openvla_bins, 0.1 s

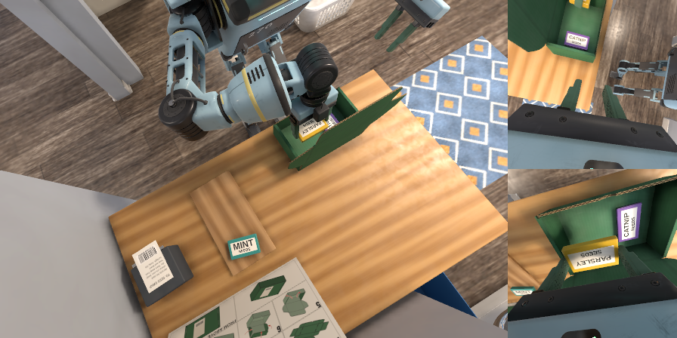R 162 -125 656, 17 39 90, 86 -51 6, 89. L 354 -344 614, -36 47 80, -50 -82 26, 40. Base. Camera 1581, -8 -26 -96

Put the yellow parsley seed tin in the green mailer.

129 130 139 128 128 128 183 128 128 128 128 128 128 92 128 128 128
